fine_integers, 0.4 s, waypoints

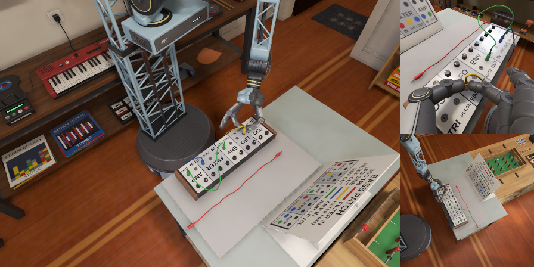R 613 -48 898, 32 -69 -66, -90 -43 1, 4, tips 0 -16 159, 30 94 176, 0 11 161, -30 94 176. Base. Camera 941 -616 1787, -42 39 -82, 74 67 -6
61256,-4754,89791,21217,-13391,9581,362,0,-1616,15905,3034,9373,17642,0,1076,16102,-3034,9378,17635,0,0,0

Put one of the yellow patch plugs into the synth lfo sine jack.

61181,-4688,89180,21070,-13312,9782,24,0,-618,15203,3034,9473,17642,0,-524,15101,-3034,9478,17635,1,0,0
